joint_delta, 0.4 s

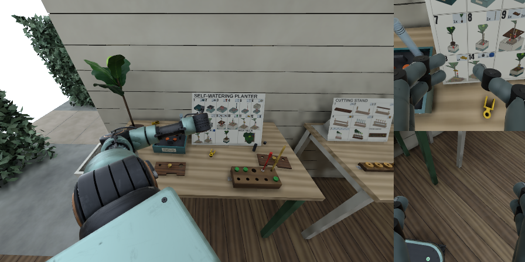R joints -57 12 137 0 -28 91, 306 -245 845, 78 7 -63, 17 -98 11, 126, tips 0 -75 146, 12 74 147, -12 74 147. L joints -4 65 115 14 -81 158, 512 581 1025, 51 63 -59, 73 -68 -9, 33, tips 0 26 145, 12 -25 147, -12 -25 147. Torso joints 723. Base. Head 53 39. Camera 101 70 1498, 46 63 -63, 80 -59 0

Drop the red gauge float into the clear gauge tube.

R500501500500500501500t500500500i500500500m500500500 L518330581382515291501t500500500i500500500m500501500 B500500500
